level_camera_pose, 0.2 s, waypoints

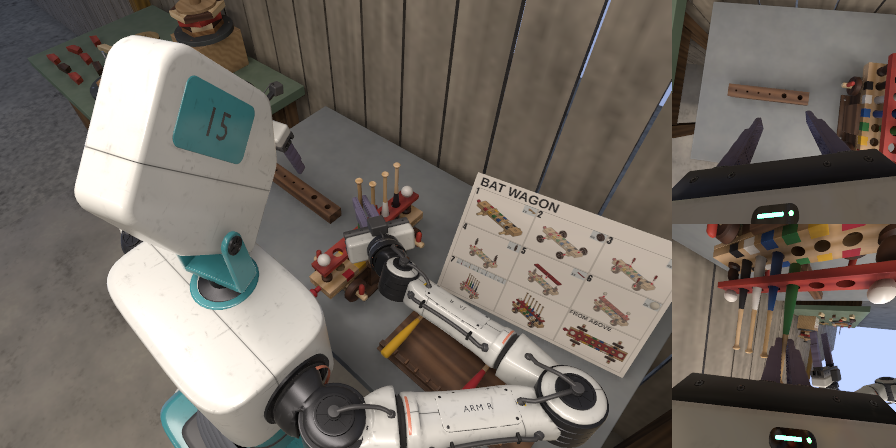R -7 718 663, -23 25 94, -97 0 -24, 9. L -192 745 844, 17 94 29, 86 0 -51, 80. Base. Camera 987, -7 76 64, 100 9 0
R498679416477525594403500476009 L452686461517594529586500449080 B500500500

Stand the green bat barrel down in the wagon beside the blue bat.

R498686416477525594403500476000
